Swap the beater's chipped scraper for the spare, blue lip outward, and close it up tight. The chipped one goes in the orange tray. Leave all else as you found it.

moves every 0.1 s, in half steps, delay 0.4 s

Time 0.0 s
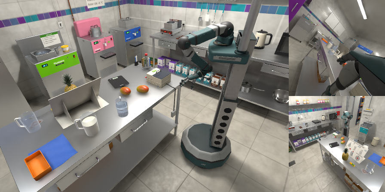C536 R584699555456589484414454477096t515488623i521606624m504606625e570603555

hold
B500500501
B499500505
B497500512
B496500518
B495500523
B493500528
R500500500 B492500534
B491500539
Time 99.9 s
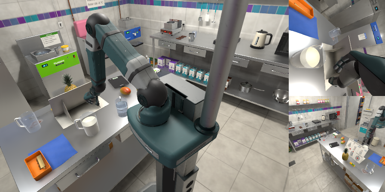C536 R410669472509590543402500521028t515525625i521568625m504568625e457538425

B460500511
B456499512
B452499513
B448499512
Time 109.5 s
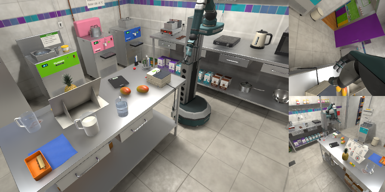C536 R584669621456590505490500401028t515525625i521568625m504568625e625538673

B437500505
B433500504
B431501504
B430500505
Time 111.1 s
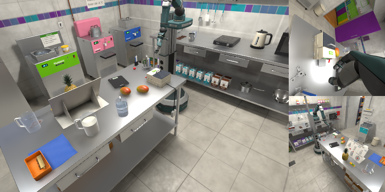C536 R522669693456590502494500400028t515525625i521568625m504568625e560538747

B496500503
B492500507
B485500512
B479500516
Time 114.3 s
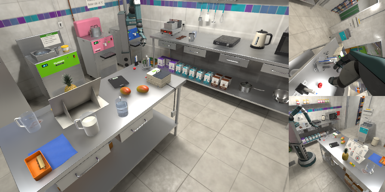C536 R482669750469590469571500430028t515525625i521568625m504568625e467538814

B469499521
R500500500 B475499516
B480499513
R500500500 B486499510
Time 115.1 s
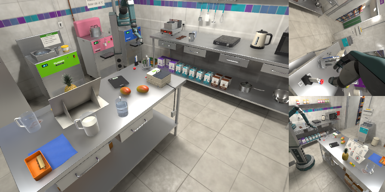C536 R472669755474590465580500440028t515525625i521568625m504568625e449538817

hold
hold
hold
hold
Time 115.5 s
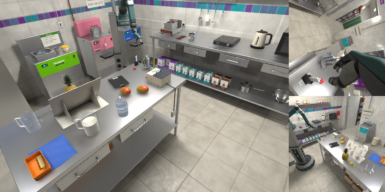C536 R471669755474590465580500440028t515525625i521568625m504568625e447538817

hold
R500500500
hold
R499508496 B500500500
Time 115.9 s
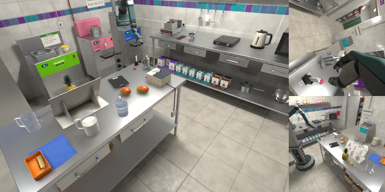C536 R471669755474590465580500440028t515525625i521568625m504568625e448538817

R492526487500502500500
R487544474500506500500
R484558466500508498500
R481568461500508500500
R479574461500508500500
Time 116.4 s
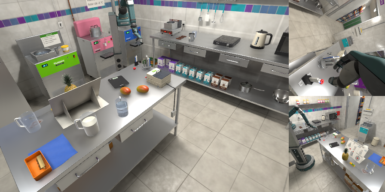C536 R471670755474590465580500440028t515525625i521568625m504568625e448538816

R480572463500506500500
R484568470500506500500
R488562480
R495554491
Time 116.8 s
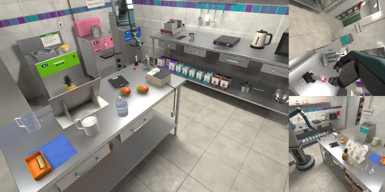C536 R468682748472590467577500437028t515525625i521568625m504568625e448549809

R498544498
R500536500
R500524500
R500512500
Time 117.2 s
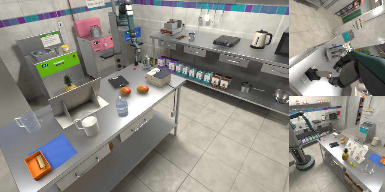C536 R464698741471590468575501433028t515525625i521568625m504568625e447566801

hold
hold
hold
Rt500506500i500495500m500496500
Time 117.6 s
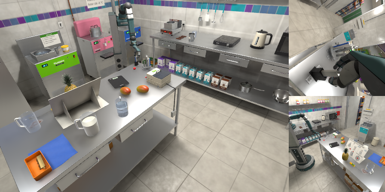C536 R464704741471590468575500433028t515525625i521568625m504568625e447571800

hold
Rt500506500i500495500m500496500
Rt500506500i500495500m500496500
Rt500505500i500495500m500496500
Rt500505500i500494500m500496500
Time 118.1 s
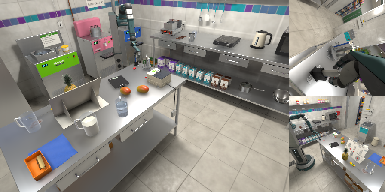C536 R464705741471590468575500433026t515526625i521567625m504567625e447572800

Rt500506500i500494500m500495501
Rt500506500i500494500m500495501
Rt500502500i500499500m500495500
Rt500504499i500497499m500498499
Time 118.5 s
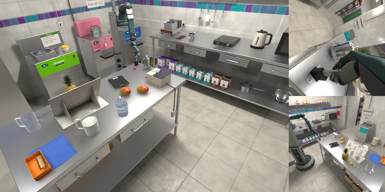C536 R464705741471590468575500433013t515534625i521561626m504562625e447572800

R498500500t502521492i499487495m500494497
Rt504536482i498477489m501489494
Rt507546472i497470483m501485491
Rt506544473i497470483
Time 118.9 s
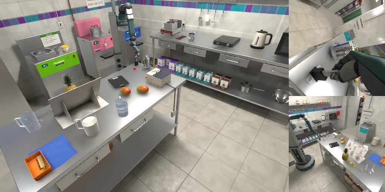C536 R464705741471590468575500433005t515536626i521557626m504557626e447572800

R500498500i497470483m500485491
R500486500m500485492
R500470500
R500454500
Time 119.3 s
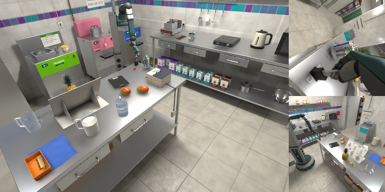C536 R464705741471590468575500433002t515539625i522556626m505556625e447571800

R498444500
R498442500
R498446500
R498466500
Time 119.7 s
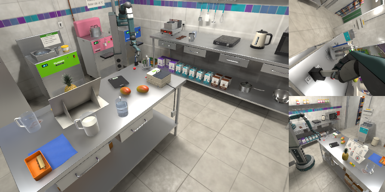C536 R464702741471590468575500433001t515540624i521556626m504556625e447569800

hold
R500500498
hold
R500500500
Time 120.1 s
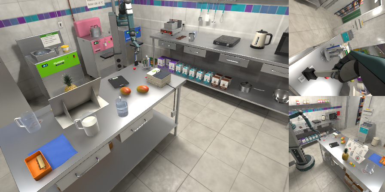C536 R464689741471590468575500433001t515540624i521556626m504556625e446557804

hold
B502500498
B509500493
B518500485
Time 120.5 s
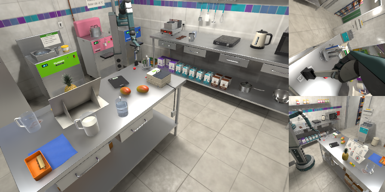C536 R464689741471590468575500433001t515540624i521556626m504556625e446557804

R504500501500502500500 B528500478
R504500501 B537499471
R500500500 B545499464
B552498458
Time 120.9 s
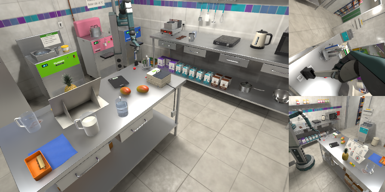C536 R463688740471590468573500432001t515540624i521556626m504556625e446557804

B558498452
B563497448
B566497445
B569497442
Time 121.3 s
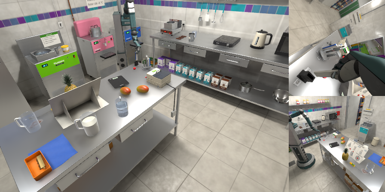C536 R467688738468590472566500425001t515540624i521556626m504556625e455557803

B569496442
R498500498 B569496441
B567496445
B563497449
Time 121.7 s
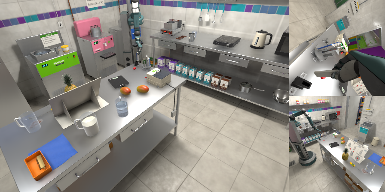C536 R471688733464590477553500415001t515540624i521556626m504556625e469557799

B558497452
B553498456
B546498462
R500500500 B538498468
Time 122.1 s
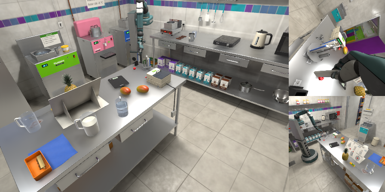C536 R475688726460590484538500407001t515540624i521556626m504556625e484557792

B529499476
R500500502 B519499486
B510499492
hold
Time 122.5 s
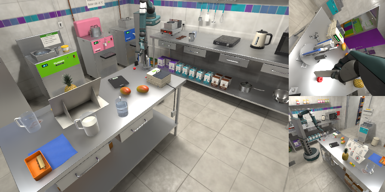C536 R477689721458590489525500403001t515540624i521556626m504556625e495557785

hold
R500500500500500500500
hold
hold
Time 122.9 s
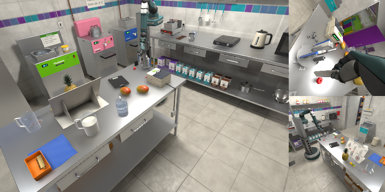C536 R478689719458590491522500402001t515540624i521556626m504556625e500557781

hold
hold
hold
hold
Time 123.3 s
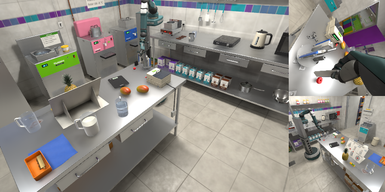C536 R478689719458590491522500402001t515540624i521556626m504556625e499557781

R502496500 B500500500
R508482497494498501500
R515466494485496504500i498469482
R523454493479496505500
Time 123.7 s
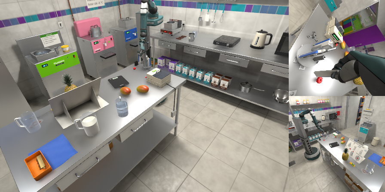C536 R478689719458590491522500402001t515540624i521556626m504556625e499557781

R527452491477494507500
R529464492475494507500
R530476490475494507500
R528490489475494507500
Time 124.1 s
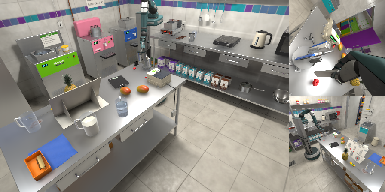C536 R480684718456589484523494403001t515540624i521556626m504556625e500555782

R523498491477494505500
R515500494486496502500
hold
R502500500
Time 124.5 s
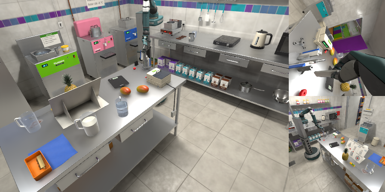C536 R486676715453581464529476407001t515540624i521556626m504556625e505553782

R500500500500500500500
R502502500
R504510501
R506516501502498502500
R506518501
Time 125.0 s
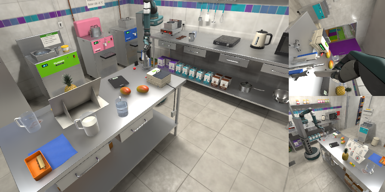C536 R488676714453578458531470410001t515540624i521556626m504556625e506555780

R502514500500500500500
R500512502
R499510504
R499506506
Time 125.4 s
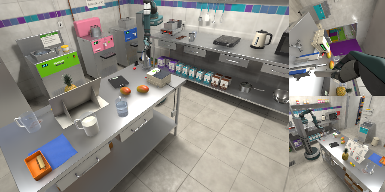C536 R489678714452578459532471410001t515540624i521556626m504556625e506557780

R497504510
R497504512
R497504510502502500500
R495500495512500498500
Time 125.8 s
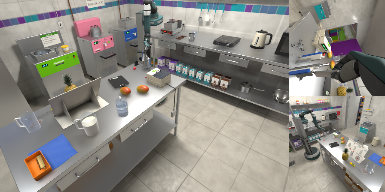C536 R489681715453578459531471410001t515540624i521556626m504556625e506559779

R493496479525500495500
R494494471531500494500
R494494469531500492500
R496498469531500492500
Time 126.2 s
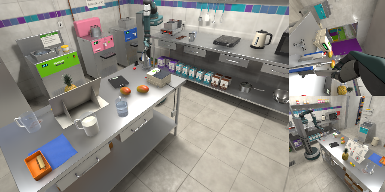C536 R489682717452578460531472409001t515540624i521556626m504556625e505560779

R496498471529500494500
R498500482519500496500
R501502492
hold
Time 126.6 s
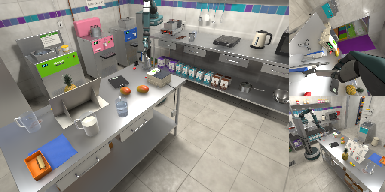C536 R487681710457588481530494405001t515540624i521556626m504556625e506554781

hold
hold
R500514498501504496500
R500528498503508492500
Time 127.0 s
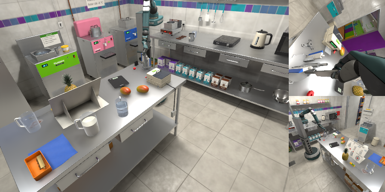C536 R487682708459590488530501405001t515540624i521556626m504556625e506554781

R498540498503506494500
R500546498
R500546500
R502542500
R500534498
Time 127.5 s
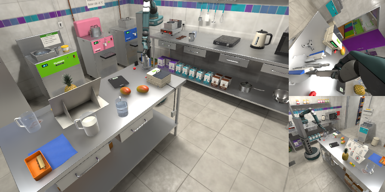C536 R487685708461592490527501404001t515540624i521556626m504556625e505557780

R500526498
hold
R500504500
hold
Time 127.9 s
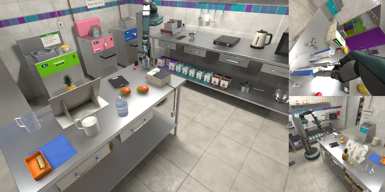C536 R487694708462592491526501404001t515539624i521555625m504556625e505565777

hold
R500502498500502498500t503524490i499484493m501493497
Rt500499500i500499500m500499500
R500502500500500500500t500498500i500502500m500502500
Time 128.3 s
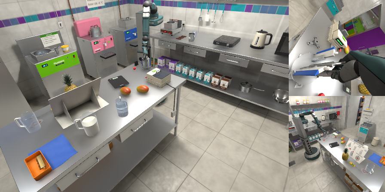C536 R487697708462592491526501404001t514539625i521555625m504556625e505568776

R500502500t500496500i500504500m500504500
Rt501490499i500511500m500511500
Rt501490499i500511500m500511500
Rt501493500i501506500m500505500
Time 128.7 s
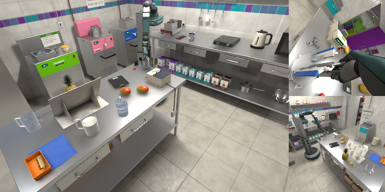C536 R487697708462592491526501403004t514537625i520556626m504557626e505568776

Rt500498500
Rt500501500m500497500
Ri500499500
R500490500m500499500
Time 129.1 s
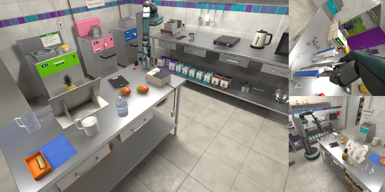C536 R487698708462592491526501403025t515527624i521566626m504567625e505568776

R500472500
R500456500
R500446500
R500454500
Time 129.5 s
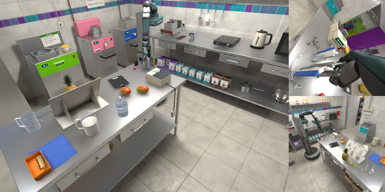C536 R487697708462592491526501403022t515528624i521565626m504565625e505567776

R500476500
hold
hold
hold
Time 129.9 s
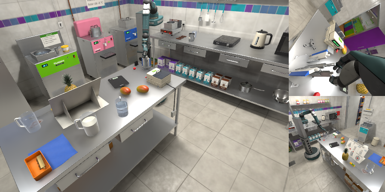C536 R487687708462592491526501403022t515528624i521565626m504565625e505559779

Rt500496501i500506501m500497498
Rt500484502i498519502m501485486
Rt500470501i496532500m501479468
Rt500465498i495533497m502483456
Rt501473497i496523496m501492467
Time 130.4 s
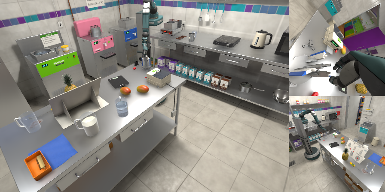C536 R487686708462592491526501403022t515528624i521565626m504565625e505558779

hold
Rm500499494
Rm500501495
hold
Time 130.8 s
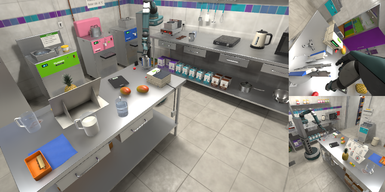C536 R487686708462592491526501403058t515498625i517599626m506543587e505558779

hold
hold
hold
hold
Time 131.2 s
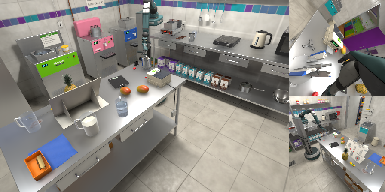C536 R487686708462592491526501403071t516488623i516605624m506542577e505558779

R517486492498494504500t499504501i499493502
R536470482497486506500t499511501i499482501
R556456475497480510500t500513501i500483501
R567452468495476511500t500513500i500488500
R575458465493474511500t500511500i500488500
R579470464493474511500t500513500i500487500
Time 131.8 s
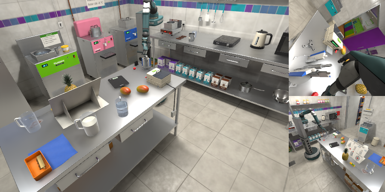C536 R488685707461592489528501404070t516489623i515604624m506544574e506557779

R584486460492472513500t500514500i500488500
R584500460492472513500t500512500i500495500
R571512469493478511500t500502500i500496500
R551526478495484507500t501515498i502481496m500500498
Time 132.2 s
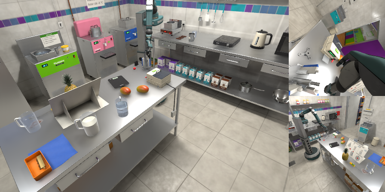C536 R504675699457587477546500411043t515506624i515583625m506544574e516552780

R530544490496492503500t500502500i500499500m500500501
R515564496t500504500i500498500m500500501
R506584499t499497501i499509502m500500501
R502596498
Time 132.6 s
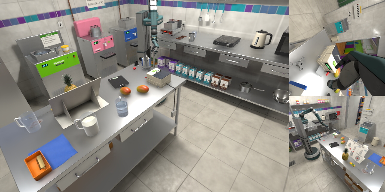C536 R518675692454582466560500420027t515517624i515575625m506544574e522555779

R502598500
R502592502t500499500i500502500
R502578502
R502566500
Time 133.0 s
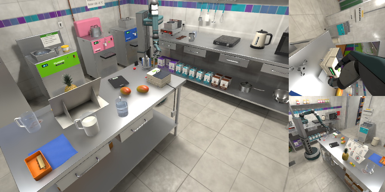C536 R521691690454581463563500422021t515521625i515571625m506544574e524572773

R502554500
R502542502
R502522502
hold
